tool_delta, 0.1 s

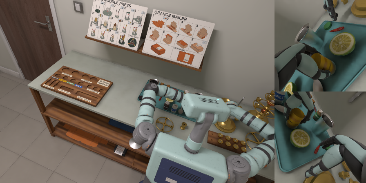R 637 980 811, 0 100 0, -16 0 99, 78, tips 12 -6 105, 18 85 105, 3 84 105. L 500 1014 860, 0 100 0, -51 0 -86, 34, tips 13 -14 105, 18 -61 105, 3 -61 106. Base. Camera 1056, 7 70 71, 100 -9 0

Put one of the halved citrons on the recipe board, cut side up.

R500500500500500500501t500499500i500500499m500500499 L500500500500500500484t501482496i500510498m500504498 B500500500
